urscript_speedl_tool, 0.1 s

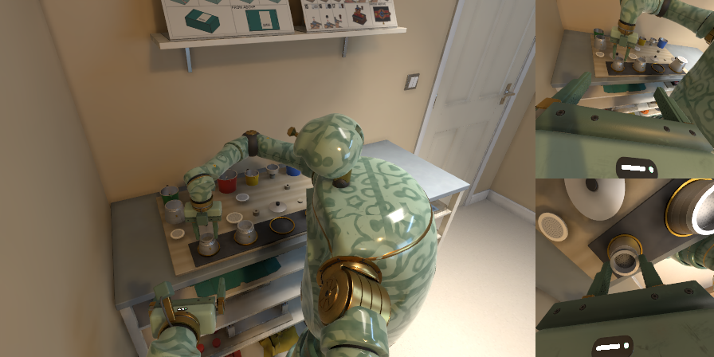R -199 691 749, 0 100 0, 100 0 7, 48. L -159 547 430, -7 32 95, 100 -2 8, 110. Base. Camera 1637, 0 53 85, 100 0 0

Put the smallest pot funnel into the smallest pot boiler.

speedl(in_tool([0.000, -0.003, 0.001, 0.00, 0.00, 0.00]), a=5) # right
rq_move(107) # right
speedl(in_tool([0.000, 0.000, 0.000, 0.00, 0.00, 0.00]), a=5) # left
rq_move(0) # left
set_base([0.000, 0.000, 0.00])
